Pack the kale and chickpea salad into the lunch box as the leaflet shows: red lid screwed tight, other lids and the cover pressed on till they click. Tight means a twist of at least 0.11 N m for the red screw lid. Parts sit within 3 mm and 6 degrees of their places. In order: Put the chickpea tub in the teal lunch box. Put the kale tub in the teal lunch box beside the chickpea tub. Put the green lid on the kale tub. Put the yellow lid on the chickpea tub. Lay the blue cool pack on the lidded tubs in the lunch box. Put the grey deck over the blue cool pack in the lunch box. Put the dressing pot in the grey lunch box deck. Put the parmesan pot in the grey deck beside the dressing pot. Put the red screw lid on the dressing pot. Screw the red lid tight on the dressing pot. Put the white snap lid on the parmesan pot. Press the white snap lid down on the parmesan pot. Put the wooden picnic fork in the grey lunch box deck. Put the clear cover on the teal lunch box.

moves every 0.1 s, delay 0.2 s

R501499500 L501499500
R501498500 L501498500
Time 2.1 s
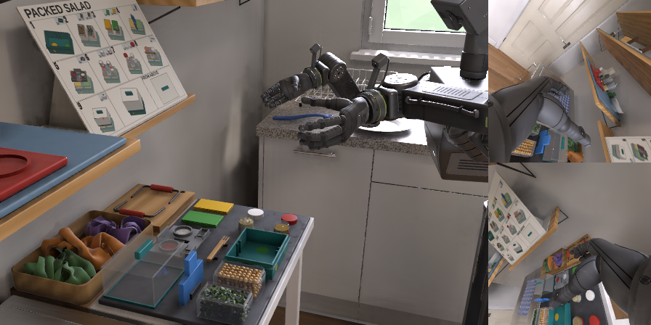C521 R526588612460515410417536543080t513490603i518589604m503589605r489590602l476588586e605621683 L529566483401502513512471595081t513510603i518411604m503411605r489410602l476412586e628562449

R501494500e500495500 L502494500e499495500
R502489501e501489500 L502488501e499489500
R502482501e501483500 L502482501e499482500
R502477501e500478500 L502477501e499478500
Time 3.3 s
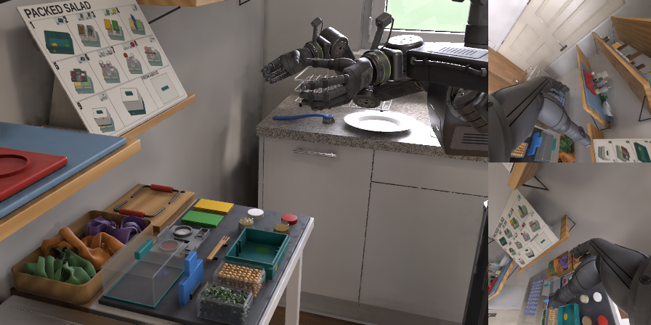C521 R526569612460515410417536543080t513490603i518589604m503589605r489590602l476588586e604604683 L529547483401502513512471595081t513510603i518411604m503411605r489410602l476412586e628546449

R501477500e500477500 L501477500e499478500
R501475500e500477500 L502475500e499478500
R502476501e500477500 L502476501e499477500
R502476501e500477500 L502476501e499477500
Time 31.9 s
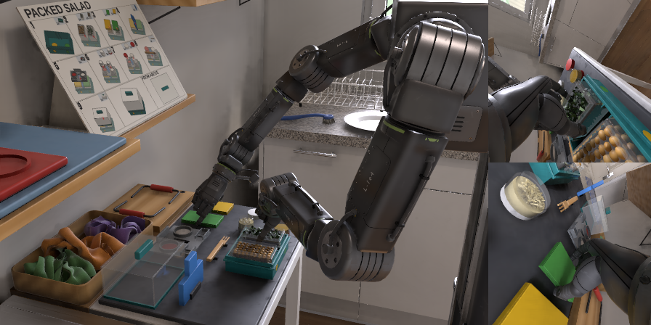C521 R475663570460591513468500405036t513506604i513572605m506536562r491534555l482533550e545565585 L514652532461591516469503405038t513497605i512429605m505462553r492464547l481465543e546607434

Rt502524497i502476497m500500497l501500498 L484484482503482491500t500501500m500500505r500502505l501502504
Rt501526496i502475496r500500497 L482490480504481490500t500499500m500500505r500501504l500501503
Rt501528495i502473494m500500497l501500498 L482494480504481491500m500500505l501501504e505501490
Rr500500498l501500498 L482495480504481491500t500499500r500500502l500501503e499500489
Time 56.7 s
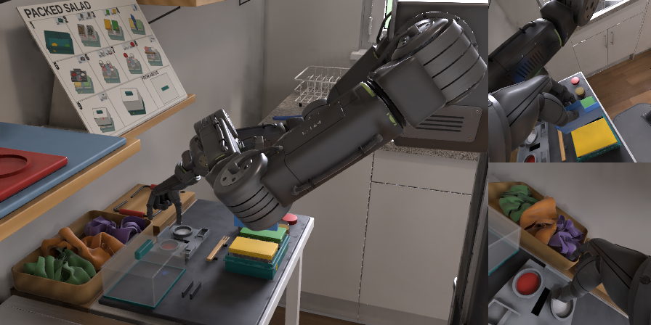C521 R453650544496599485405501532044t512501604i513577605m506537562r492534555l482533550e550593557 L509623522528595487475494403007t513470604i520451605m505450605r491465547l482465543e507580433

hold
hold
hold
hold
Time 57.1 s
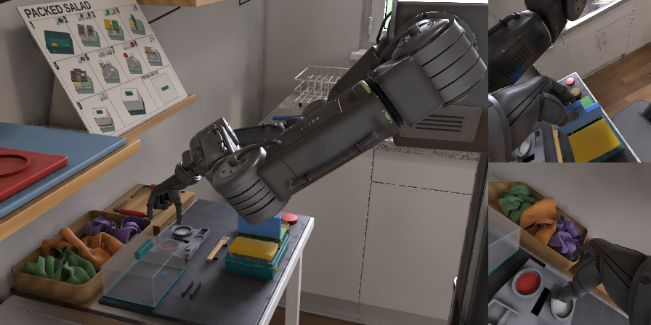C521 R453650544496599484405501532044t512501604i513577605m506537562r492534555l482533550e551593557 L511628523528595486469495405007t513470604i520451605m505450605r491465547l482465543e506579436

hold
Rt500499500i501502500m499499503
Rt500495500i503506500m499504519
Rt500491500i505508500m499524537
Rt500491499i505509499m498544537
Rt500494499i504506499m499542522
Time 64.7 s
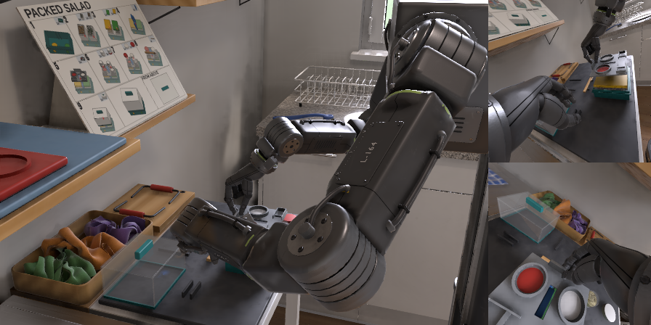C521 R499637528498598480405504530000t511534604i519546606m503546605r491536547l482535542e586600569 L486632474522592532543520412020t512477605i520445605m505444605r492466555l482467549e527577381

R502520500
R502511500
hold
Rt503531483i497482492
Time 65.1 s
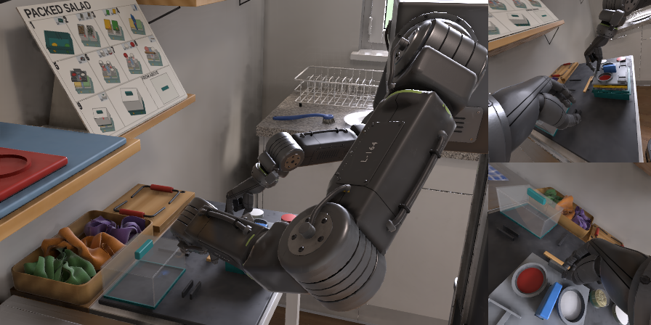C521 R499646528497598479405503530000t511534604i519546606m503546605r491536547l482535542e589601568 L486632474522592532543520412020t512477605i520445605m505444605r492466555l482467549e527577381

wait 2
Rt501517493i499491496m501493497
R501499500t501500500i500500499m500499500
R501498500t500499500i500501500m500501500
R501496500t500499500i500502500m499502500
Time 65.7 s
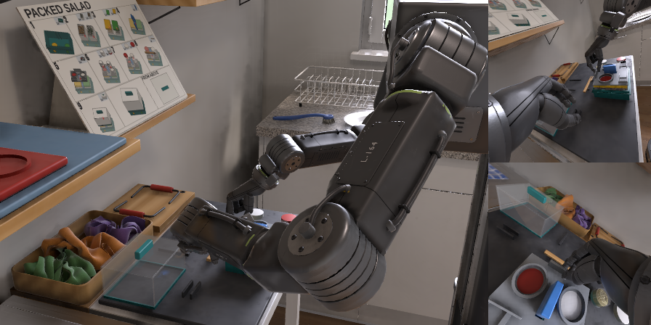C521 R499646528497598479405503530000t511534605i519546606m504546605r491536547l482535542e589601568 L486632474522592532543520412020t512477605i520445605m505444605r492466555l482467549e527577381

R501488501t500499499i500502500m499502499
R503480502t500498500i499503500m499503500
R510473509499503501500t501494499i500505500m501505500r500500501l500499503
R519472516498505502500t501495500i500504500r500498505
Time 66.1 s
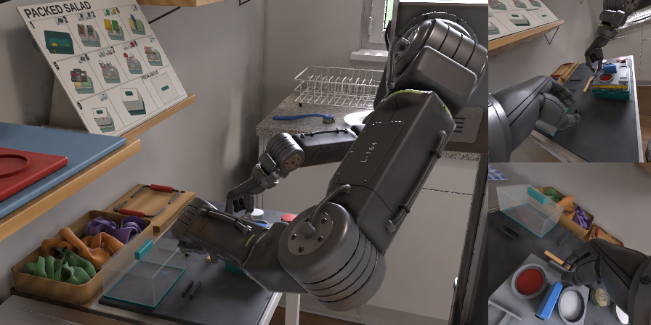C521 R499645528497598479405503530004t511531605i520548606m503548605r491536547l482535542e589601568 L486632474522592532543520412020t512477605i520445605m505444605r492466555l482467549e527577381

R529487525496508503500t501497500m502502500r500499504l501498505
R536505531496510503500l500499502e544483519
R540519535495512503500i501500500r501498503l501498503e549481516
R540524535495512504500r501498503l501499502e548480512
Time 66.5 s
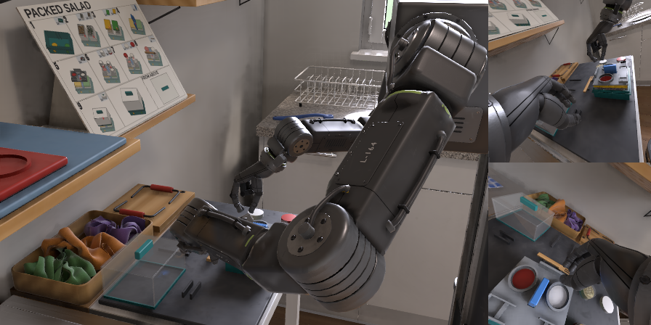C521 R504636533494597477406502535014t512526604i519552606m504553605r491534551l482534546e595598573 L486632474522592532543520412020t512477605i520445605m505444605r492466555l482467549e527577381

R539526533496512504500e545481507
R535524530497510503500r500500501l500500501e539482502
R528519524497508502500e530487499
R520514517498506502500r499501501l500500501e520491498
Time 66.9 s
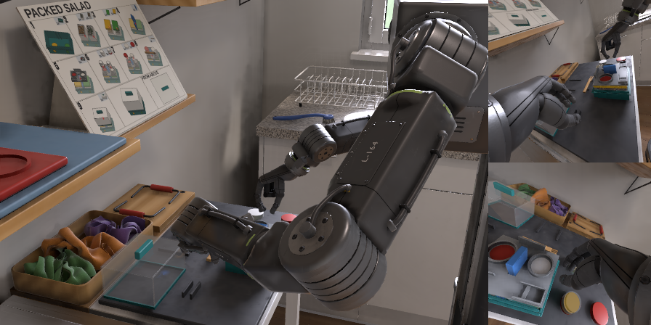C521 R518644545486595473412501548014t512526605i520553606m505553605r492533554l482532549e613591578 L486632474522592532543520412020t512477605i520445605m505444605r492466555l482467549e527577381

R512508509e511496498
Rr500501501l500501501
hold
hold
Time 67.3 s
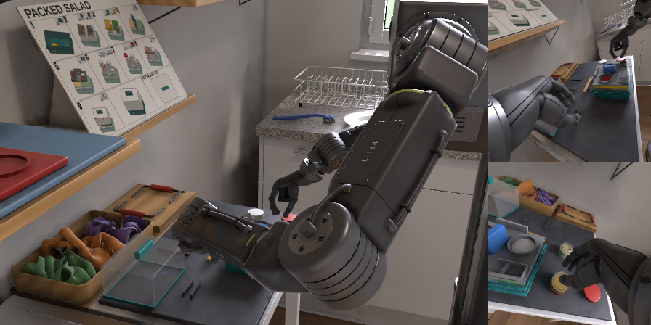C521 R525649552481594471416500555014t512526605i520553606m505553605r491533555l482532550e621587578 L486632474522592532543520412020t512477605i520445605m505444605r492466555l482467549e527577381

R501501500t500498500i500502500m501502501
R501503500t500492500i500508500m501508501
R501505500t500487500i500513500m500513500
R501505500t500483500i500517500m500517500
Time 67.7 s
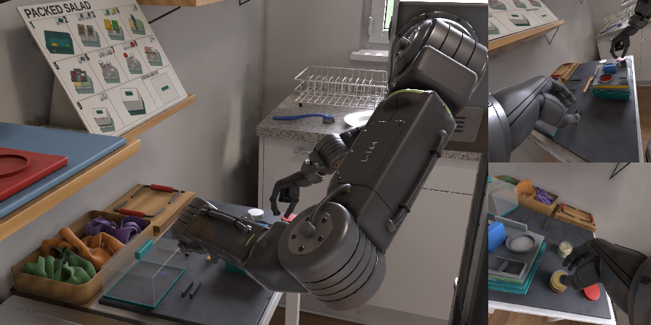C521 R526650552481594471417500555016t512525605i520554606m505554605r492534556l482533550e622587578 L486632474522592532543520412020t512477605i520445605m505444605r492466555l482467549e527577381

R501505499t500487500
R501505499
R501510500
R501516500
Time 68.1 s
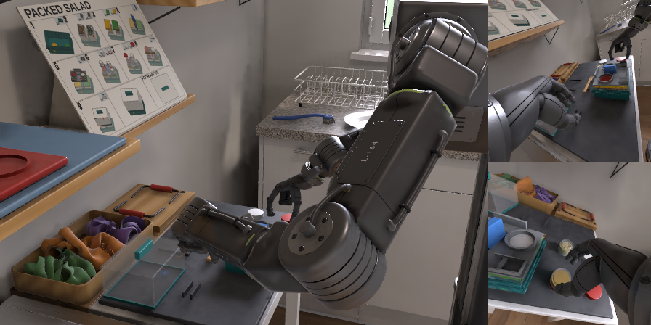C521 R526652552481594471417500555050t512508605i520571606m505571606r492534556l482533550e622588577 L486632474522592532543520412020t512477605i520445605m505444605r492466555l482467549e527577381

R501519500
R502518499
R502512500
R501505500501501499500
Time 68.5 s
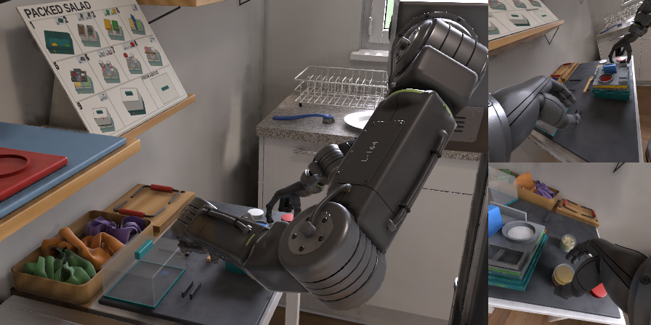C521 R526658552481594471417500555053t512506605i520572606m505572606r492534556l482533550e621590575 L486632474522592532543520412020t512477605i520445605m505444605r492466555l482467549e527577381

R501501500
hold
hold
Rt500502500i500498500m500497500
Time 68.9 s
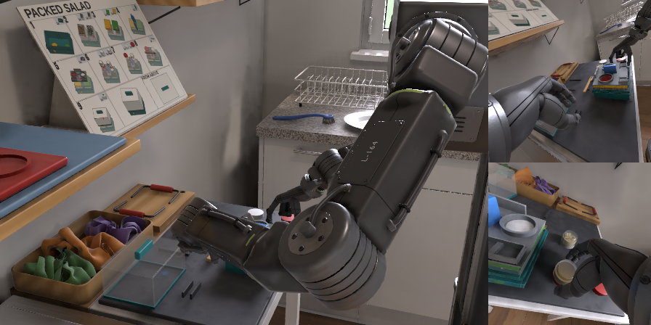C521 R526660552481594472417500556053t512506605i520572606m505572606r492534556l482533550e621591573 L486632474522592532543520412020t512477605i520445605m505444605r492466555l482467549e527577381

Rt500505500i500496500m500495500
Rm500495500
Rt500504500i500496500m500494500
Rt500504500i500495500m500494500
Rt500504500i500495500m500494500
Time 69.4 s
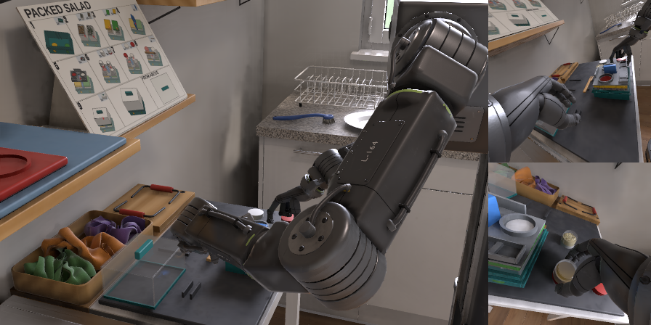C521 R526660552482594472417500556045t512510605i520568606m505567606r492534556l482533550e621591573 L486632474522592532543520412020t512477605i520445605m505444605r492466555l482467549e527577381

Rt500504500i500494500m500494500
Rt500504500i500494500m500494500
R501498500t500499500i500493500m500499500
R501489499t500501500i500498500m500498499
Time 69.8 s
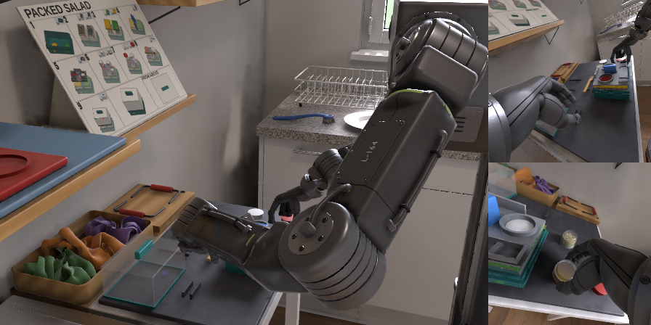C521 R526660552482594472417500556035t512514605i520562606m505561606r492534556l482533550e621591573 L486632474522592532543520412020t512477605i520445605m505444605r492466555l482467549e527577381

R500477498500499501500t501507499i499497499m500496498r500500499l500500499
R497464494500497500500t501514498i499496499m500493498r500500497l500500498
R494457489500495500500t501517497i499494498m500493498l501500498e493488520
R489456480501491500500l501500498e485493519
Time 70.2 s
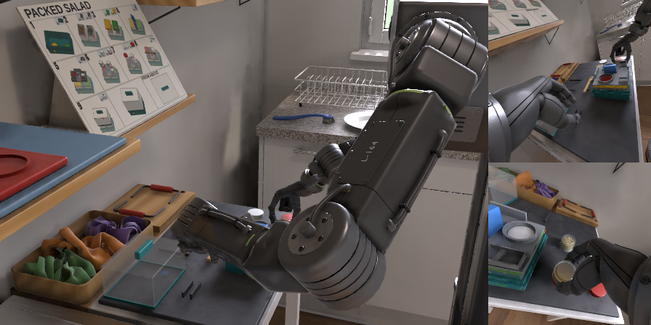C521 R526655552481594472417500555034t513513605i520559606m505559605r492534555l482533550e621590574 L486632474522592532543520412020t512477605i520445605m505444605r492466555l482467549e527577381

R484461472502488500500t501516497i499492498m499492497r500500498l501500498e477499514
R480467465502485499500r500500498
R477472461502483499500r500500498l500500498
R476475459502482499500
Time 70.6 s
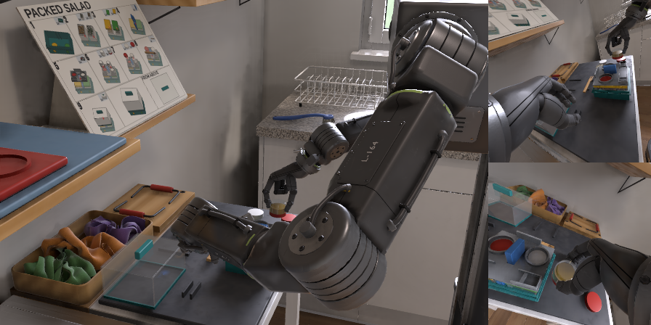C521 R521640544485595472411499546032t513514605i520559605m505559605r492534552l483533547e617588580 L486632474522592532543520412020t512477605i520445605m505444605r492466555l482467549e527577381

R476476458502482499500m500492498r500500498l500500498
R476480457502482499500
R475486457502481499500
R478504461502483500500r500501498l500501499
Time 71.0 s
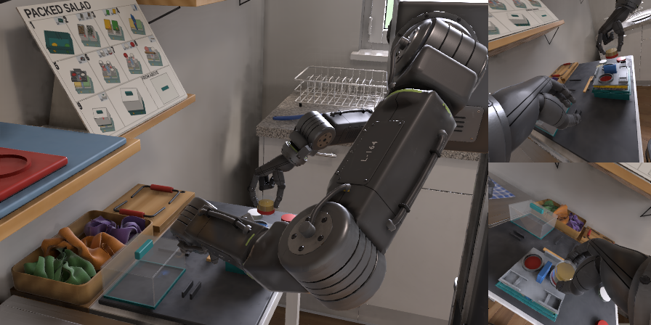C521 R513632530492596473403500526032t513514605i520559605m505559605r492534550l482533545e604592579 L486632474522592532543520412020t512477605i520445605m505444605r492466555l482467549e527577381

R482520468502486500500
R489529480501492500500
R495526490500496500500
R500517497t500515497r499501499l500501499
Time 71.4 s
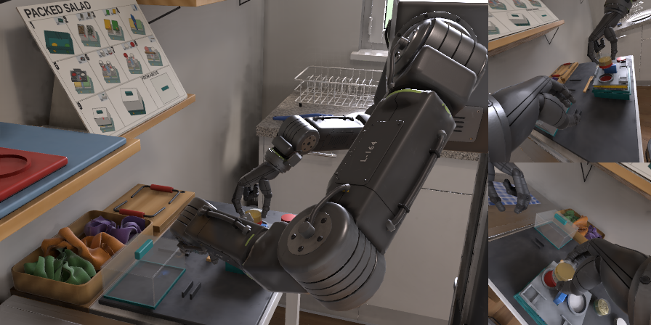C521 R506634517498597475400500507032t513514605i520559605m505559606r492535548l482534544e591598573 L486632474522592532543520412020t512477605i520445605m505444605r492466555l482467549e527576381

R501508500
hold
hold
hold
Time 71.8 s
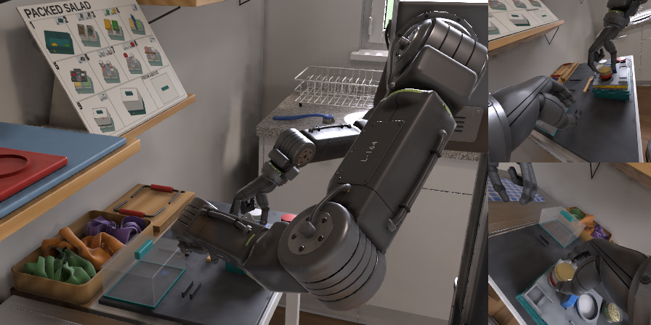C521 R505640515499597475400500505032t512514605i520559605m505559606r491535547l482535543e590599571 L486632474522592532543520412020t512477605i520445605m505444605r492466555l482467549e527576381

R500504500499500500500
R498509500498500500500
R499512501
R500510501
R501506500499500500500
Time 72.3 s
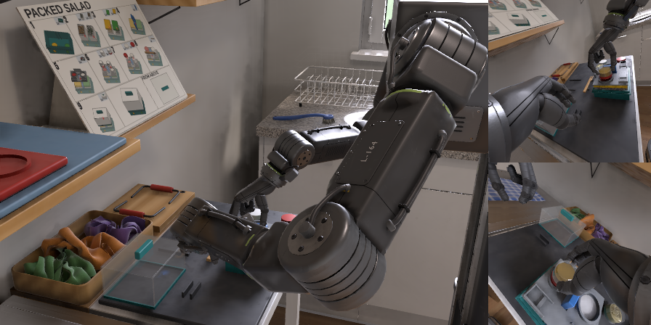C521 R504641515499596474400500505032t512514605i520559605m505559606r491535547l482535543e590599571 L486632474522592532543520412020t512477605i520445605m505444605r492466555l482467549e527576381

hold
hold
hold
Rt500512498i499495499m500494498r500501500
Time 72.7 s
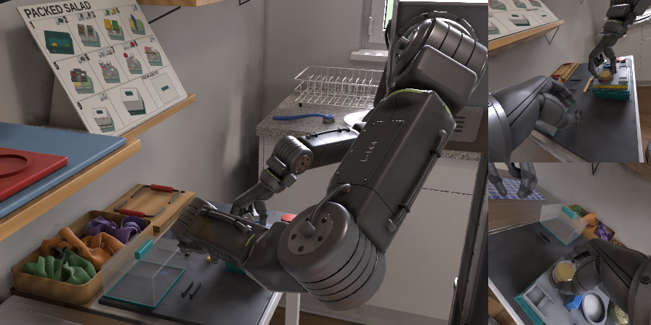C521 R504644515499596472400500504032t512514605i520559605m505559606r491535547l482535543e590600570 L486632474522592532543520412020t512477605i520445605m505444605r492466555l482467549e527576381

R501499500t500504500i500498500m500498500r500501500
R501498500t500499500i500501500m500501500r500499500
R501495501t500499500i500501500m500501500r500499500
R501487501t500499500i500502500m500502500
R501478503501499501500t500498500i500502500m500502500
R501471511505495502500t500495500i500507500m500507500r500500501l500499501
R501471520508490503500i500508500m500508500r500498502
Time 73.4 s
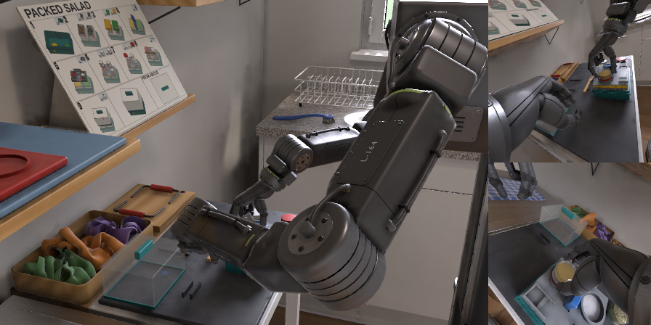C521 R504642515499596472400500505036t512512605i520561605m505561606r492535547l482535543e590599571 L486632474522592532543520412020t512477605i520445605m505444605r492466555l482467549e527576381

R501483527511486503500t501499500i500506500r500499505l500498504
R501497531513484504500m500503499e495477531
R501508532513484504500r500500503l501498503
R501513533513484505500r500500502l501500504
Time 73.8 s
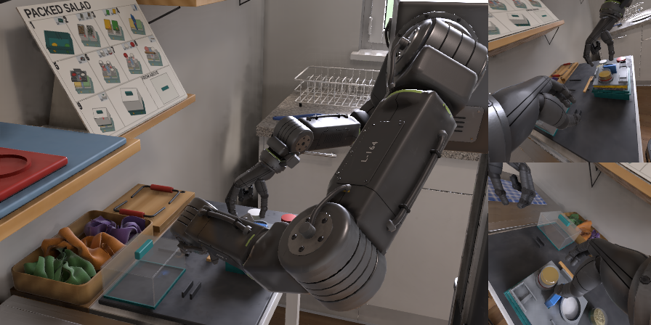C521 R504633521498598480400497494048t512508605i520568606m505568606r492534549l482534544e588595578 L486632474522592532543520412020t512477605i520445605m505444605r492466555l482467549e527576381

R501515533513484505500r500500502l500501503
R501516533514483505500l500501502
R501515532514483504500r500500502
R501515532514483505500
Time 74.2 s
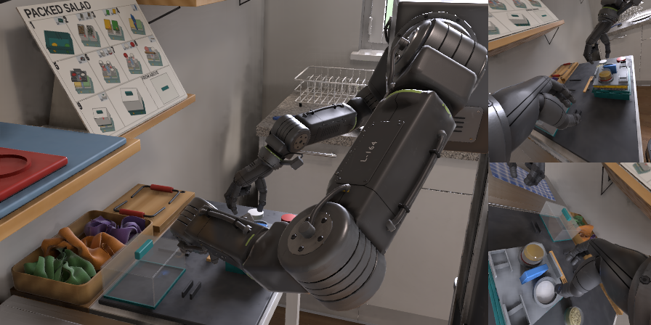C521 R504637533495600496404494474047t513509605i520569606m505569605r492534553l482533549e588587587 L486632474522592532543520412020t512477605i520445605m505444605r492466555l482467549e527577381

R502516533513484505500
R502516533513484505500
R502515532513484504500
R502514529512485504500
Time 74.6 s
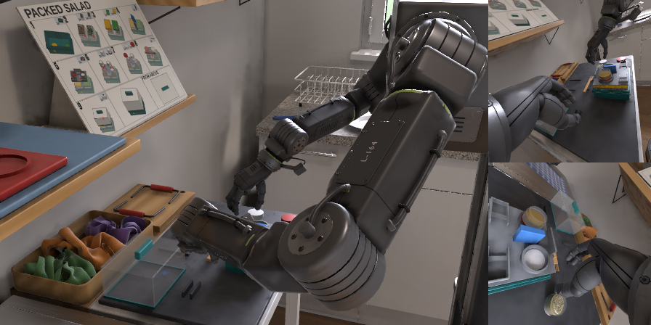C521 R503643545488599511412495453047t513509605i520569606m505569605r492534555l482533550e588581593 L486632474522592532543520412020t512477605i520445605m505444605r492466555l482467549e527577381

R501511524510488503500
R501508517507492503500
R501504509504495502500
R502502504502498501500
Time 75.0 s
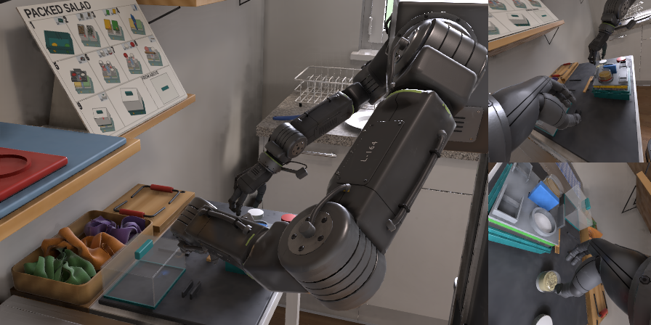C521 R503648556480595523422498437047t513509605i520569606m505569605r492534555l482533550e588576596 L486632474522592532543520412020t512477605i520445605m505444605r492466555l482467549e527577381

hold
hold
R501499499
R501500499t500497500i500503500m501503500
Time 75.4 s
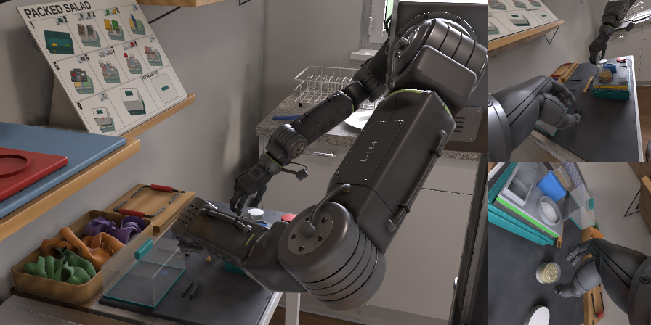C521 R503650559477594525425500434047t513509605i520569606m505569605r492534555l482533550e588575597 L486632474522592532543520412020t512477605i520445605m505444605r492466555l482467549e527577381

R501505498i500504500
R501512498500500499500i500503500
R501518498m500501500
R501521499
R501519499
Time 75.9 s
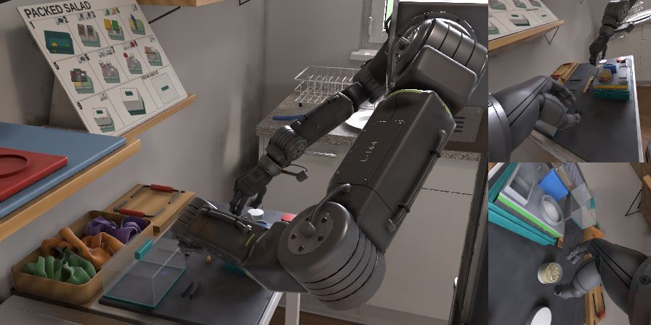C521 R503652559477594525425500434053t513507605i520572606m506572605r492534555l482533550e588576596 L486632474522592532543520412020t512477605i520445605m505444605r492466555l482467549e527577381

R501515499
R501509500
hold
hold
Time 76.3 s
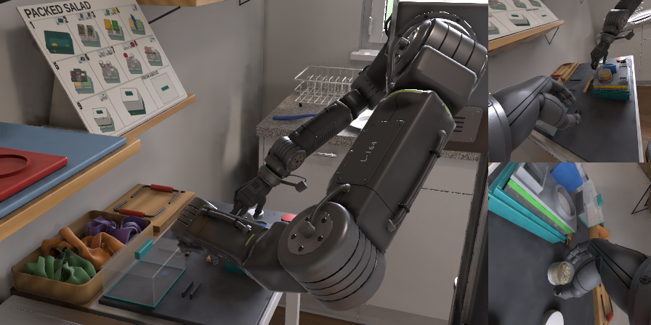C521 R503659559478594525425500434053t513506605i520572606m506572605r492534555l482533550e587579594 L486632474522592532543520412020t512477605i520445605m505444605r492466555l482467549e527577381

hold
Rt500502500i500498500m500497500
Rt500504500i500496500m500495500
Rt500504500i500496500m500495500
Rt500504500i500495500m500495500
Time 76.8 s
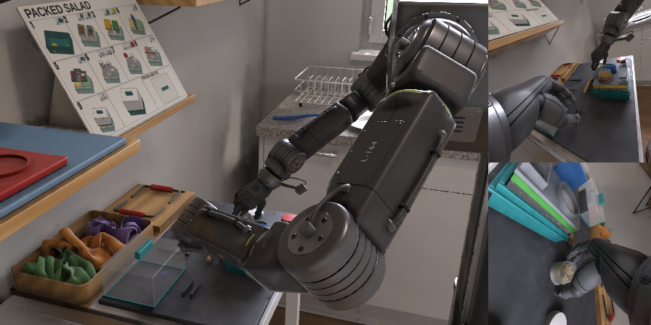C521 R503660559478594525425500434051t513507605i520572606m505571605r492534555l482533550e586580593 L486632474522592532543520412020t512477605i520445605m505444605r492466555l482467549e527577381

Rt500504500i500495500m500495500
Rt500504500i500495500m500495500
Rt500504500i500495500m500495500
Rt500504500i500494500m500495500
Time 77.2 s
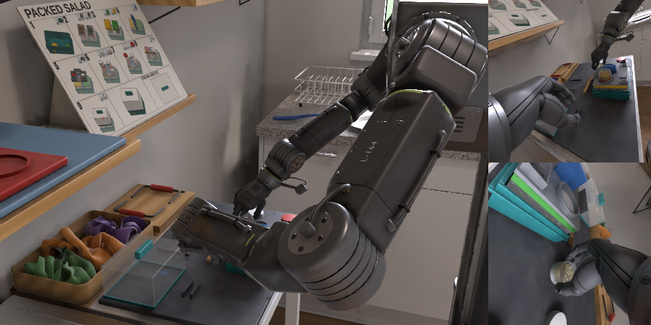C521 R503660559478594525425500434040t513512605i520565606m505564605r492534555l482533550e586580593 L486632474522592532543520412020t512477605i520445605m505444605r492466555l482467549e527577381

Rt500505500i500494500m500495500
Rt500501500i500499500m500499500
Rt500506499i499498499m500498499
Rt501512498i499495499m500496499r500500498l500500498
R501498499t501515497i499493498m500494498l501500498
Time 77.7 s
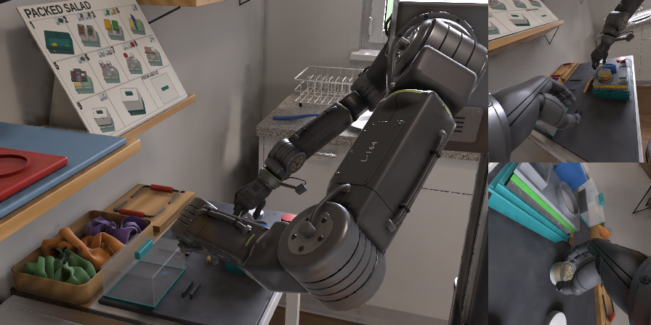C521 R503660559478594525425500434034t513513605i520561606m505561606r492534555l482533550e586580593 L486632474522592532543520412020t512477605i520445605m505444605r492466555l482467549e527577381

R501490499r500500497
R501480498t501515497i499491498m499492498l501500498
R502468494500501500500r500500498
R504461489500503500500r500500498l500500498
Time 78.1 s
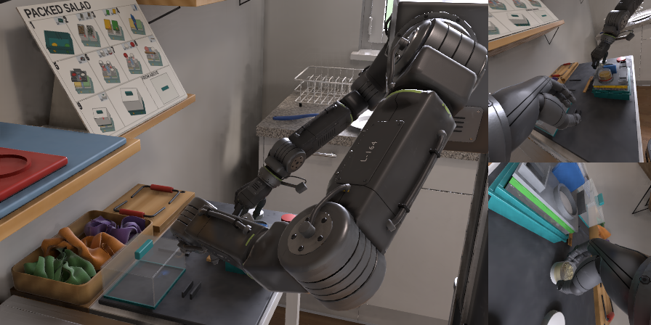C521 R503658558478594525425500434032t513516605i520560605m506560605r492534553l482533548e587580593 L486632474522592532543520412020t512477605i520445605m505444605r492466555l482467549e527577381

R507461479499506499500
R508466471498508499500t500515497i499492499r500500498l500500498
R510474462497509498500
R511480458496510498500
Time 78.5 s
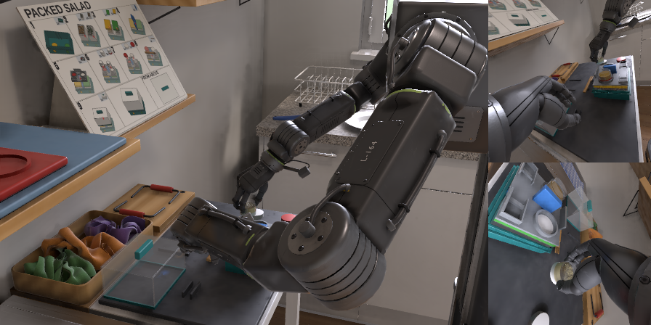C521 R505645554480594526422500437032t513515605i520560605m505560605r492533551l482533546e589576596 L486632474522592532543520412020t512477605i520445605m505444605r492466555l482467549e527577381

R512485456496511498500r500501498l500501498e496523481
R511489458497511498500
R509498468498509498500
R506506480
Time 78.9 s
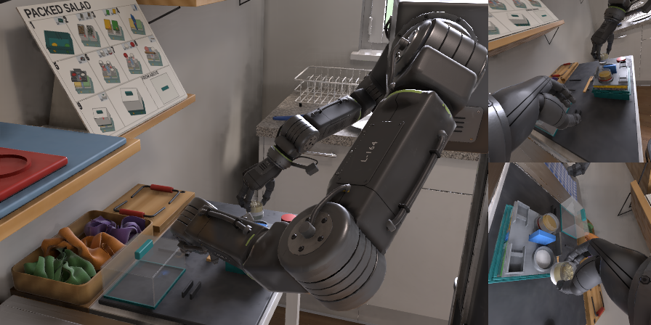C521 R509638539485596524415500448032t513516605i520560606m505560605r492534548l482534544e590582592 L486632474522592532543520412020t512477605i520445605m505444605r492466555l482467549e527577381

R503508490i499492498r500501499l500501500
hold
hold
hold
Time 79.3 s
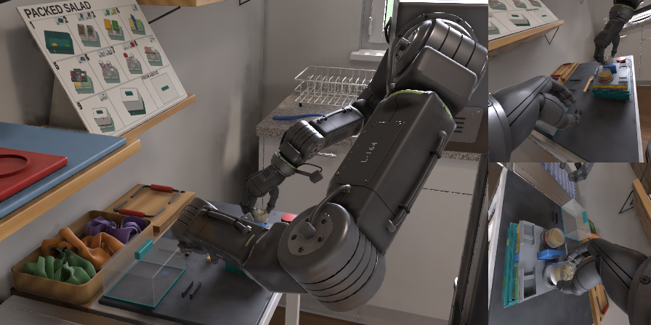C521 R511640532488596524412501453032t513516605i520560606m505560605r492535547l482535543e589588586 L486632474522592532543520412020t512477605i520445605m505444605r492466555l482467549e527577381

hold
R502504501502501502500
R502508501503501503500
R502511501503500503500
R501511500
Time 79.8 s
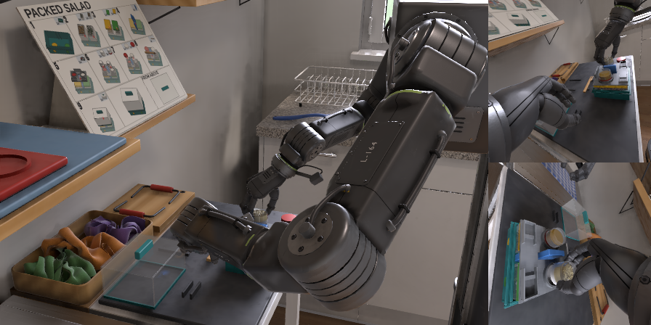C521 R511641532487596525411500454032t513516605i520560606m505560605r492535547l482535543e589589585 L486632474522592532543520412020t512477605i520445605m505444605r492466555l482467549e527577381

R501508500
hold
hold
hold
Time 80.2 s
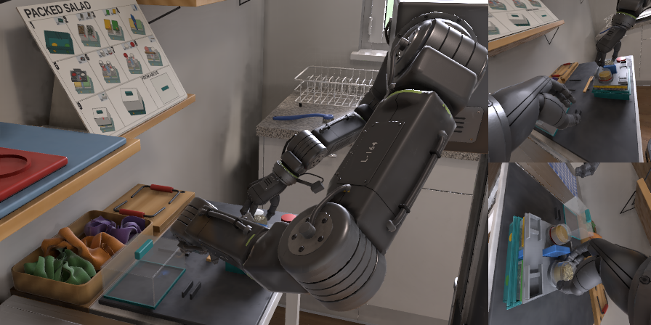C521 R511644532485595526411499453032t512516605i520560606m504560605r492535547l482535543e590590584 L486632474522592532543520412020t512477605i520445605m505444605r492466555l482467549e527577381

Lt500501500i500498501m500501500
Lt500508501i499490502m500506497
Lt500520502i498478502m499516481
Lt500527500i495474499m500517468
Lt501525497i496477496m501510466
Lt500515497i495487497m501503477
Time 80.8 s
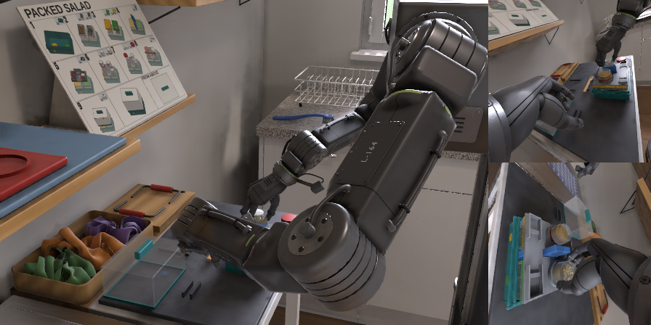C521 R511644532485595526411499454032t512516605i520560606m504560605r492535547l482535543e590590584 L486632474522592532543520412035t512490607i519428608m504457593r492466555l482467549e527577381

Lt500508498m500501490
Lm500501496
hold
Rt500507499i500496499m500496499
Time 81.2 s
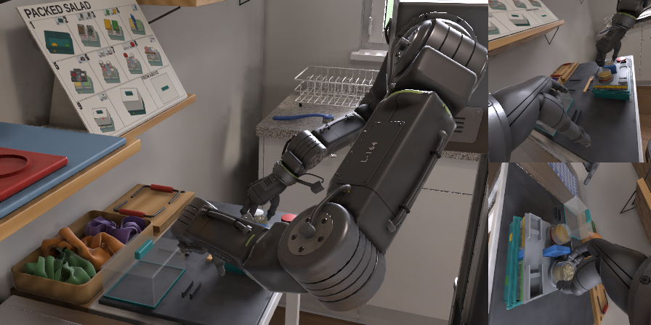C521 R511644532485595526411499454032t512516605i520560606m504560605r492535547l482535543e590590584 L486632474522592532543520412061t513510603i513411604m505463564r492466555l482467549e527577381

Rt500501500i500499500m500499500
R501499500t500499500i500501500m500501500
R501498500t500499500i500502500m500502500
R501492500t500498500i500502500m500502500
R501484501t500497500i500503500m500503500
R504474506499497499500t500494500i500508500m500507500r500499503l500499502
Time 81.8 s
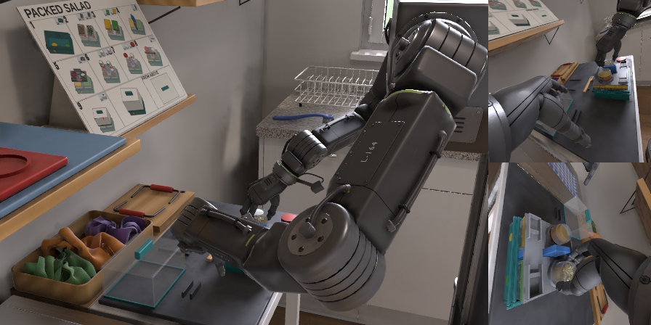C521 R511644532485595526411499453036t512514605i520562606m504562606r492535547l482535543e590590584 L486632474522592532543520412061t512511603i513411604m505463563r492466555l482467549e527577381

R509467514498493498500t500497500i500507500
R514471523497488496500i500504500r500499506l500498505
R518482530496484495500m501501500l500500503
R520494533495481494500l500500503
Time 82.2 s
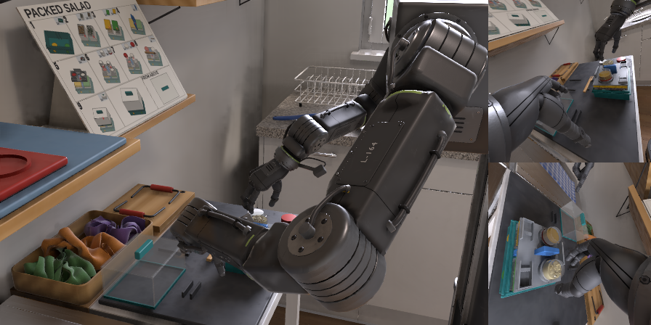C521 R512635535485596524414500449047t512509605i520569606m504568606r492534550l482534545e590586588 L486632474522592532543520412061t512511603i513411604m505463563r492466555l482467549e527577381

R520502535494480494500r500500503l501499503
R520507535494481493500
R520508535494481493500
R519509536494481494500
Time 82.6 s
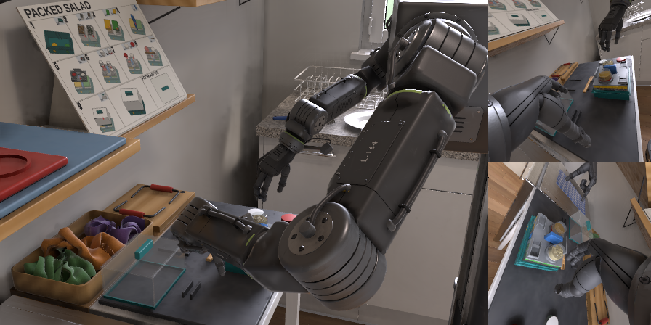C521 R519633546488598516428502430047t512509605i520569606m505569606r492534555l482533549e594568601 L486632474522592532543520412061t512511603i513411604m505463563r492466555l482467549e527577381

R519510536494482494500
R519514537495482494500
R519520536495481494500
R517529531495483495500
